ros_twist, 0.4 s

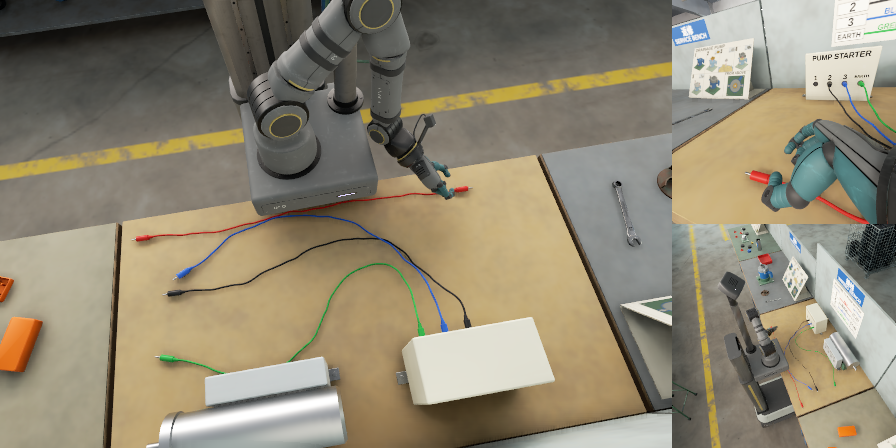R 182 369 45, 5 76 -64, 100 -6 0, 18, tips 14 18 90, 14 60 91, 5 37 62. Base. Camera 617 31 918, -41 5 -91, 19 98 -3

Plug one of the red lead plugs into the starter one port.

twist: {linear: {x: 0.005, y: 0.071, z: -0.068}, angular: {x: 0.01, y: 0.01, z: 0.30}}
gripper: {position: 0.018}
thumb: {thumb_x: 0.000, thumb_y: 0.000, thumb_z: 0.000}
index: {index_x: 0.000, index_y: 0.000, index_z: 0.000}
middle: {middle_x: 0.000, middle_y: 0.000, middle_z: 0.000}
cmd_vel: {linear: {x: 0.000, y: 0.000}, angular: {z: 0.000}}
